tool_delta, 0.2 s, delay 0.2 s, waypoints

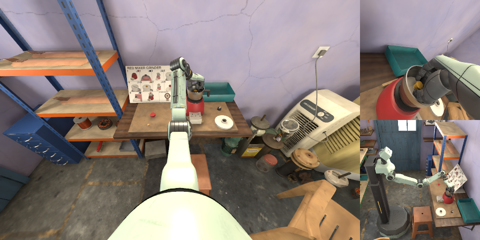R 107 465 736, 11 99 7, 82 -13 55, 28, tips 19 33 149, 31 80 150, 8 80 150, -13 49 75. Base. Head 0 46. Camera 665, 0 72 69, 100 0 0

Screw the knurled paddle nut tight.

R497501500499514395501t499500500i500500500m500501500r500500505 B500500500 E499500
